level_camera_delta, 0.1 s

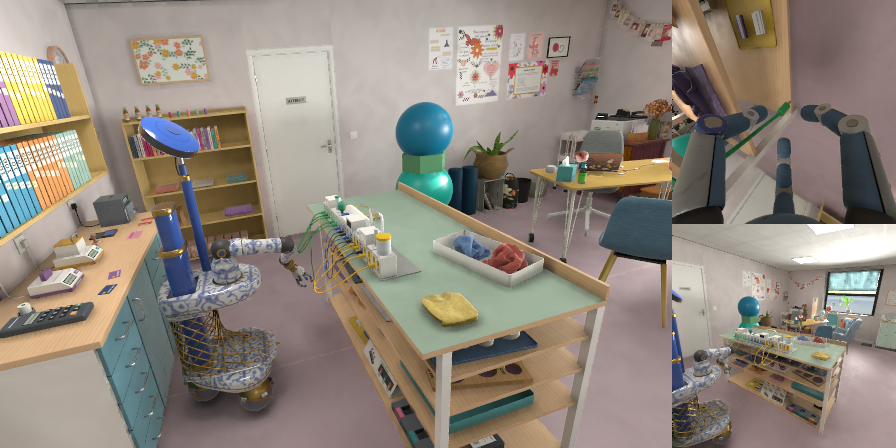R -295 1221 2131, 46 84 29, -87 37 32, 44, tips 0 -30 147, 26 15 146, -26 15 146. Base. Camera 1660, -3 36 93, 100 8 0

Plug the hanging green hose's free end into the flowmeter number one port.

R503506508500500501501t500500500i500500500m500500500 B500500500
